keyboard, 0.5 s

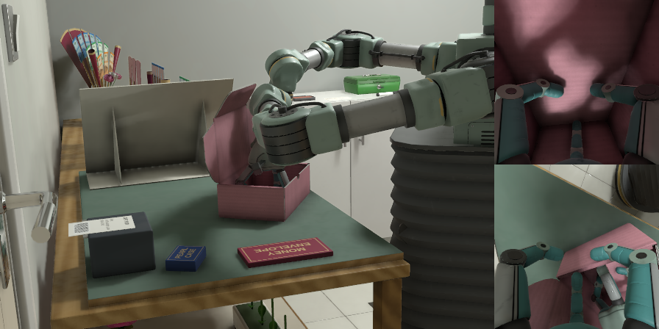R 51 355 1536, -14 99 2, 15 4 -99, 42, tips 0 -30 132, 26 16 133, -24 14 130. L 32 420 1427, -5 99 16, -98 -2 -18, 75, tips 0 30 133, 25 -15 131, -68 -38 147. Base. Camera 439, -1 23 97, 100 4 0

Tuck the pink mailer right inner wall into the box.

R> d18 r21 s30 k1 l5 z5 middle 3 -4 -5 L> a18 r17 s52 x1 middle 7 3 2 B 0 0 -0.1
